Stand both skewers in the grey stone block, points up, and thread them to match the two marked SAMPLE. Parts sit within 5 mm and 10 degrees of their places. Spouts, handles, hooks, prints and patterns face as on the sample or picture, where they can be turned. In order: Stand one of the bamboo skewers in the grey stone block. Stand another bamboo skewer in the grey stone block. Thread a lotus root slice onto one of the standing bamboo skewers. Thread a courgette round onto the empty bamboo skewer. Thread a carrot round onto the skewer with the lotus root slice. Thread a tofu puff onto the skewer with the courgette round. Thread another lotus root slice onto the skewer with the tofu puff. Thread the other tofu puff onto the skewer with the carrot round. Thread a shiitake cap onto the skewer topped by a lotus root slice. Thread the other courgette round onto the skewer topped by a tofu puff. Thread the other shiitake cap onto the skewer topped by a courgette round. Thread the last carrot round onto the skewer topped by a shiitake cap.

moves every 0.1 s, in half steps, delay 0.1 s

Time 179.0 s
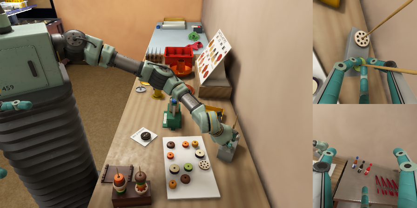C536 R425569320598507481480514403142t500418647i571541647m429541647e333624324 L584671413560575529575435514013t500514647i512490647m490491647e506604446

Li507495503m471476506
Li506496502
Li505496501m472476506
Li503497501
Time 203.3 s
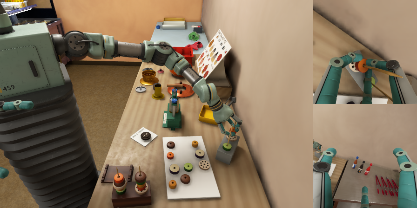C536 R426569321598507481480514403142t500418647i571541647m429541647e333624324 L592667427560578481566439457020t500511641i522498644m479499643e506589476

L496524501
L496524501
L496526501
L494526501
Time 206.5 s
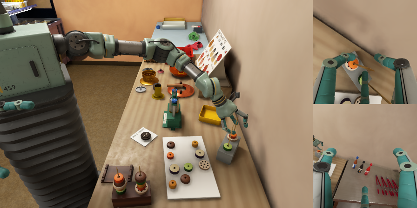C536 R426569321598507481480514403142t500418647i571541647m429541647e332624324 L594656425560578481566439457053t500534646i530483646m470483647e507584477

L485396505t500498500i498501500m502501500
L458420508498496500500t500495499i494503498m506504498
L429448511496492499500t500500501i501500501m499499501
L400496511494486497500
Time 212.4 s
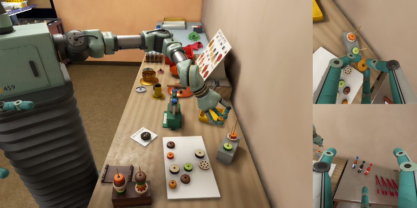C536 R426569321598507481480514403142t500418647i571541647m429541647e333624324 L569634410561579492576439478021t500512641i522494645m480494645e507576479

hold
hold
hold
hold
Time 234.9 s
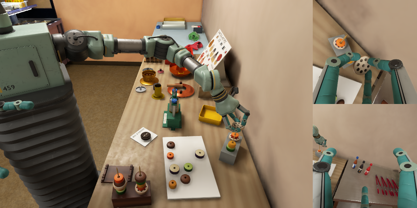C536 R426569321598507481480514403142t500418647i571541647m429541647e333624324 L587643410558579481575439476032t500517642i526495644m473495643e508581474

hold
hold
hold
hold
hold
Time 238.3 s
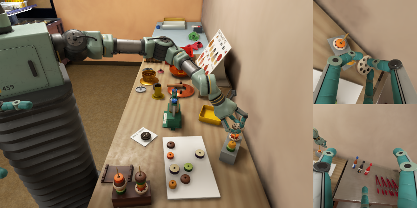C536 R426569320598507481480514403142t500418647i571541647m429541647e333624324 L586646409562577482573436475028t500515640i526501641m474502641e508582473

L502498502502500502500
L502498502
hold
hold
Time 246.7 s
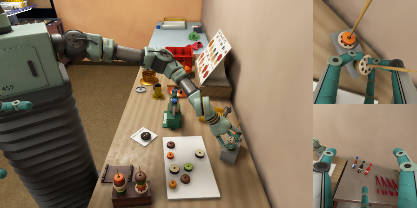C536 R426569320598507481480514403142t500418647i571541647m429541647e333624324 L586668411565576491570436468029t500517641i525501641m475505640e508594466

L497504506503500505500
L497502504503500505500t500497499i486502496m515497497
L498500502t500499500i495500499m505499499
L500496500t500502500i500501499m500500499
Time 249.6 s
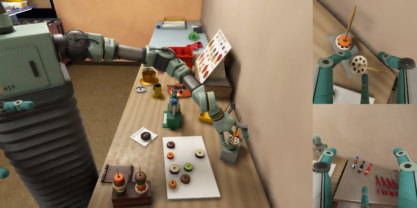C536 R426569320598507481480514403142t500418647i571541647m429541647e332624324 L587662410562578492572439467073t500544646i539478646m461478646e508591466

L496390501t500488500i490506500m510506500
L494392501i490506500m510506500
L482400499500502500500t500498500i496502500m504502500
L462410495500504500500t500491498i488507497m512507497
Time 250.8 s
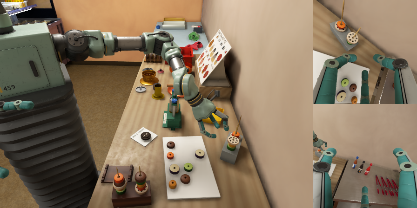C536 R426569321598507481480514403142t500418647i571541647m429541647e333624324 L560643400561576478564437456047t500532647i527484646m473484647e507578479

L381568452494526499500
L383566453494526499500
L383566453494526499500
L382566455494526499500
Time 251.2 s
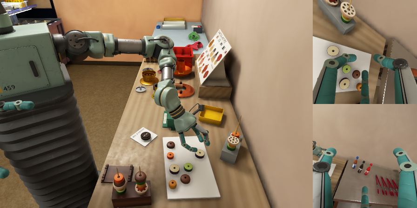C536 R426569321598507481480514403142t500418647i571541647m429541647e333624324 L542654392557575467556435450048t500532647i527484646m473484647e507583477

L385568453494526499500e497560465
L387570452494526499500
L402572450494524499500
L418572450496522499500
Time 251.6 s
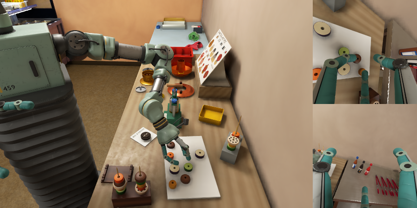C536 R426569321598507481480514403142t500418647i571541647m429541647e333624324 L524665384552574457549433444048t500532647i527484646m473484647e507592472

L446568455496516499500
L471560462
L488538475
L496520487
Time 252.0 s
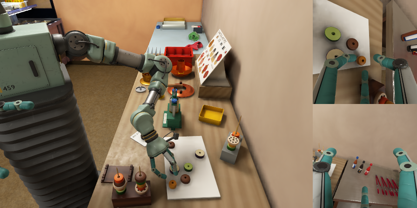C536 R426569320598507481480514403142t500418647i571541647m429541647e333624324 L514677376548572450542431441048t500532647i527484646m473484647e504603466

hold
hold
hold
L509502485500502500500
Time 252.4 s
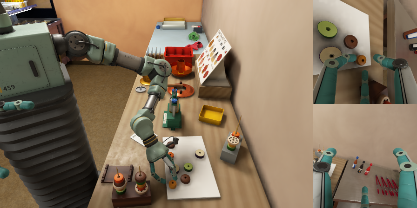C536 R426569321598507481480514403142t500418647i571541647m429541647e333624324 L513680375548572450542431441048t500532647i527484646m473484647e504605464

L517510473498502500500
L520522471
L512530480
L503524493
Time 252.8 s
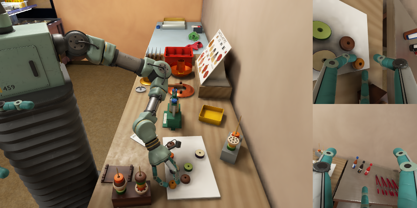C536 R426569320598507481480514403142t500418647i571541647m429541647e333624324 L516682371547572449542431441048t500532647i527484646m473484647e504607462

hold
hold
Lt500496500i497502500m504502500
Lt500488500i490506500m511506500
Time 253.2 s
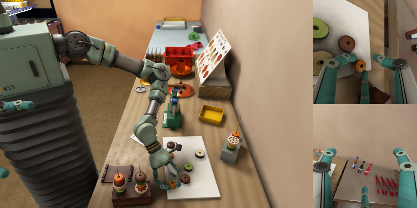C536 R426569321598507481480514403142t500418647i571541647m429541647e333624324 L516685371547572449542431441048t500532647i527484646m473484647e503609461

L498498500t500488500
Lt500488500i490506500m511506500
Lt500500499i497501498m503501498
Lt500499497i492503495m508503495
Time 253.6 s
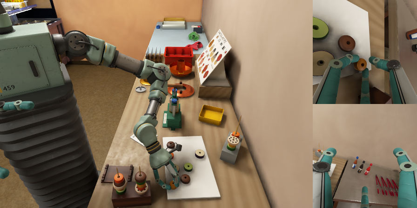C536 R426569320598507481480514403142t500418647i571541647m429541647e333624324 L516685370547572449542431441029t500519647i522489648m479490648e503609461

Lt500496496i486506492m514506492
Lt500491496i483508492m517507492
Lt500493497i484506493
hold
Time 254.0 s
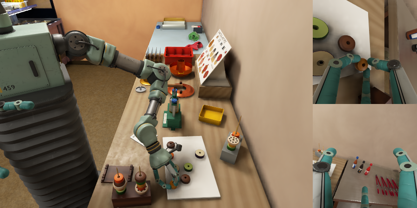C536 R426569321598507481480514403142t500418647i571541647m429541647e333624324 L516685370547572449542431441023t500514643i521493645m480494645e503609461

hold
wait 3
L499480504t500501501
L505462507
L519440518500498500500
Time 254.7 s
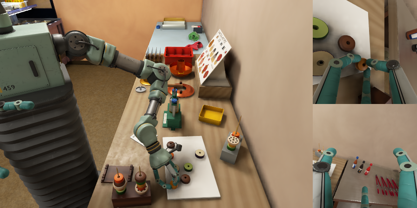C536 R426569321598507481480514403142t500418647i571541647m429541647e333624324 L516685370547572449542431441021t500512641i521493645m480495645e503609461

L534428533502494502500
L555420551502490502500
L569418566502488502500
L581420577502486502500
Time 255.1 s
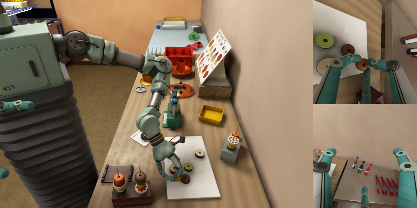C536 R426569320598507481480514403142t500418647i571541647m429541647e333624324 L521675374548572450544431442021t500513642i521493645m480495645e505601466

L588422582502486502500
L592426585504484503500
L593426585504484503500
L593428587504484503500
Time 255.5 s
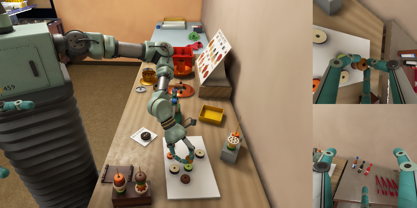C536 R426569321598507481480514403142t500418647i571541647m429541647e333624324 L535663387550574455549433445021t500513642i521493645m480495645e507586476

L593428587504484503500
L593428587504484503500
L593428587502482502500
L593428587502482502500
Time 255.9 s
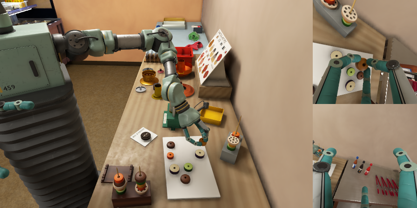C536 R426569321598507481480514403142t500418647i571541647m429541647e333624324 L550653401553575461555435448021t500513642i521493645m480495645e505574484

L593428587502484502500
L593430585504484503500
L594432583504484503500
L593440579504484503500
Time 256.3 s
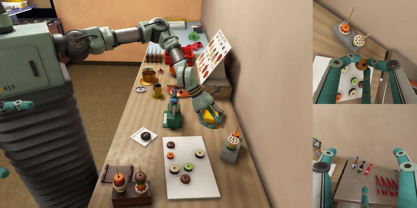C536 R426569321598507481480514403142t500418647i571541647m429541647e332624324 L565642415555577467561436452021t500513642i521493645m480495645e503565490

L591450568502486502500
L580472550502488500500
L566494529502492500500
L540504512
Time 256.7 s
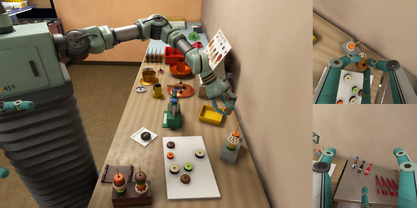C536 R426569321598507481480514403142t500418647i571541647m429541647e332624324 L580634426556578473565438457021t500513642i521493645m480495645e502563491

hold
hold
hold
hold
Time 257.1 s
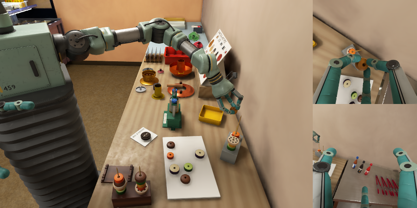C536 R427569320598507481480514403142t500418647i571541647m429541647e332624324 L586635428556578474566438457021t500513642i521493645m480495645e503566489

L497496504
hold
hold
hold
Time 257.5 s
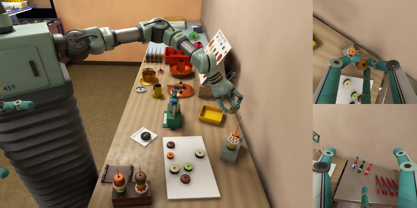C536 R426569321598507481480514403142t500418647i571541647m429541647e332624324 L586635428557578474566438457021t500513642i521493645m480495645e503566489

hold
L512496500
L527496499
L541496500
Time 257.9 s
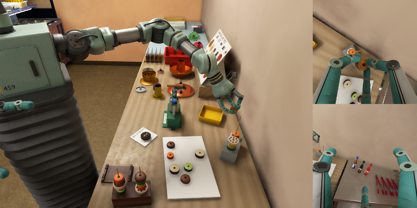C536 R426569321598507481480514403142t500418647i571541647m429541647e332624324 L587635428557578474566438457021t500513642i521493645m480495645e503566489

L545500499
L541504500
L533512500
L518516501
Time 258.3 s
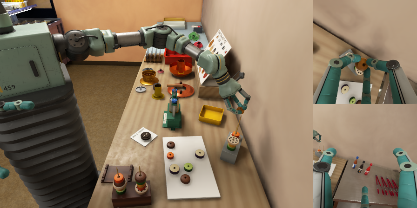C536 R426569320598507481480514403142t500418647i571541647m429541647e332624324 L594636428556578474566438457021t500513642i521493645m480495645e505571485

L508518502
L500516502
L498516502
L498514502
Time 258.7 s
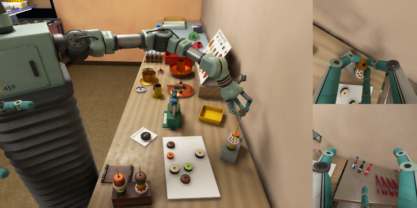C536 R426569321598507481480514403142t500418647i571541647m429541647e332624324 L596639428557578474566438457021t500513642i521493645m480495645e506574482

L496516501
L496516501m515502494
L496516501
L496512499t500499499
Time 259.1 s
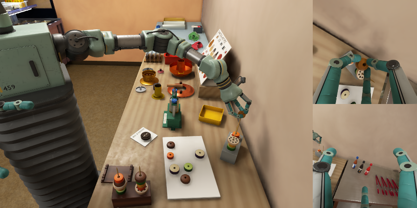C536 R426569321598507481480514403142t500418647i571541647m429541647e332624324 L596641428557578474566438457021t500513642i522494645m481496645e506575481

hold
hold
hold
hold
L496510501
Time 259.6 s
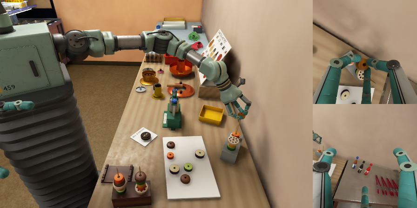C536 R426569321598507481480514403142t500418647i571541647m429541647e332624324 L596643428557578474566438457021t500513642i522494645m481496645e506576481

L496520499
L496538499m515500494
L496548497504500503500
L496558497507500503500
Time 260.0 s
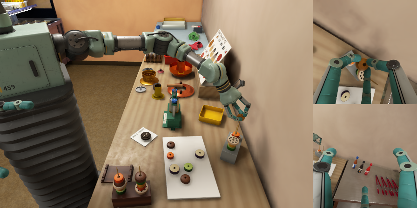C536 R426569321598507481480514403142t500418647i571541647m429541647e332624324 L596646428557578474566438458021t500513642i522494645m481496644e507577480

L493564497511498506500
L484566499513498507500m514500495
L475564501511498506500
L471558503
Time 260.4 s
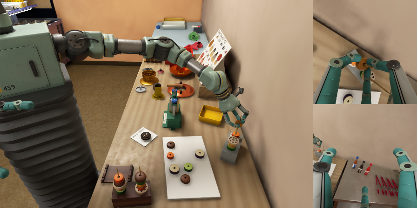C536 R426569320598507481480514403142t500418647i571541647m429541647e333624324 L595656427555581479568442455021t500513642i522494645m481496644e507583476

L471552504
L477544504502500500500e500512492
L482536501
L490528500
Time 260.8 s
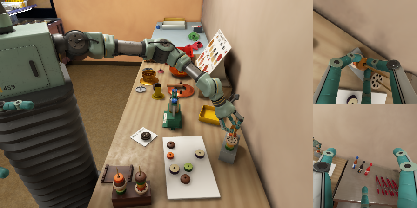C536 R426569321598507481480514403142t500418647i571541647m429541647e333624324 L592664428554582481569444454021t500513642i522494645m481496644e507585476

L492522498
hold
hold
L496502501
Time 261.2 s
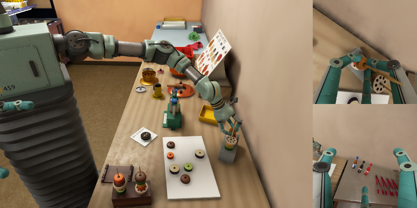C536 R426569320598507481480514403142t500418647i571541647m429541647e333624324 L591667428554582481569444454021t500513642i522495645m481496644e507586475

hold
Li483501494
hold
L498500500t500499500i492501497m507500498
L501494496t500501500i500501500m501500500
L505492495500502500500t500502500i501499500m499499500
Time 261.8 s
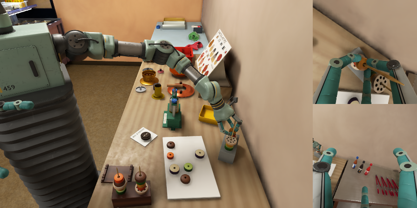C536 R426569321598507481480514403142t500418647i571541647m429541647e333624324 L591667428554582481569444453021t500513642i522494645m481496644e507587474

L507488495t500503500i502498500m498498500
L507488497t500504500i502497500m497498500
L504486499t500509502i504494501m495494501
Lt500511503i504493501m495492501
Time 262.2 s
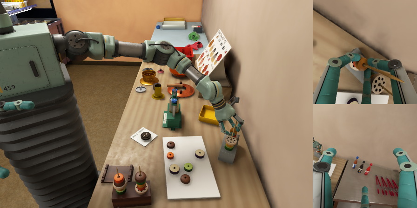C536 R427569321598507481480514403142t500418647i571541647m429541647e333624324 L593666427554582481568444453027t500516642i525493645m478495645e507587474

L498490500t500510503i502494501m496492501
L496480499t500507503i500496501
L494460497t500504502m499497501
L494432497t500503501
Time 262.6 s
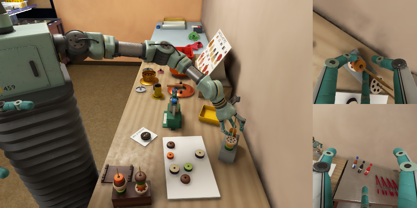C536 R426569321598507481480514403142t500418647i571541647m429541647e332624324 L593665427554582481568444453043t500528645i527486646m473487646e508587473

L494404497
L494390499t500508500i505496500m495496500
L496386501
L487392502500498500500
